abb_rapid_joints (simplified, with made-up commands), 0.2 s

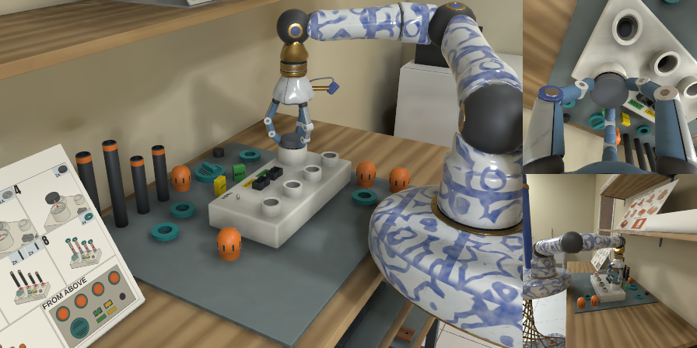R joints 67 77 91 102 -77 88 -60, 509 -133 946, 1 -1 -100, -9 100 -1, 51, tips 0 -33 146, 29 16 146, -29 17 146. Torso joints 558. Base. Camera -78 880 1433, 50 -74 -45, -84 -55 -2
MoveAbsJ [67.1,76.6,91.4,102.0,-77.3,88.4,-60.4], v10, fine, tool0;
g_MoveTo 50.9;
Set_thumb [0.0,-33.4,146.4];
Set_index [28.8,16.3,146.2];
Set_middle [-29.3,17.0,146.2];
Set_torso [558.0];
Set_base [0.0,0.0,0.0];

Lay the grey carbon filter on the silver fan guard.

MoveAbsJ [67.2,76.8,90.9,102.3,-77.6,88.0,-60.2], v30, fine, tool0;
g_MoveTo 36.0;
Set_thumb [0.0,-23.9,143.7];
Set_index [16.6,9.5,141.9];
Set_middle [-17.8,10.1,142.5];
Set_base [0.1,0.0,0.0];
